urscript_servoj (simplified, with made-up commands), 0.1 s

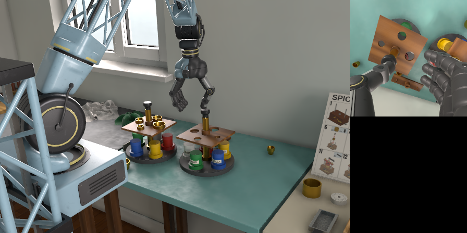R joints 19 32 29 108 -23 45 -87, 685 44 244, 1 -1 -100, -35 94 -2, 55, tips 0 -40 175, 30 39 178, 0 39 179, -30 39 178. Torso joints 571. Camera -401 -733 713, 73 58 -36, 61 -79 -5
servoj([0.3233, 0.5589, 0.5139, 1.8841, -0.3956, 0.7923, -1.5182])
rq_move(162)
set_thumb([0.000, -0.040, 0.175])
set_index([0.030, 0.039, 0.178])
set_middle([0.000, 0.039, 0.179])
set_ring([-0.030, 0.039, 0.178])
set_torso([0.571])

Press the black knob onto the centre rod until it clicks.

servoj([0.3238, 0.5889, 0.5089, 1.8847, -0.3976, 0.7714, -1.5220])
rq_move(159)
set_thumb([0.000, -0.042, 0.176])
set_ring([-0.030, 0.038, 0.178])
set_torso([0.570])
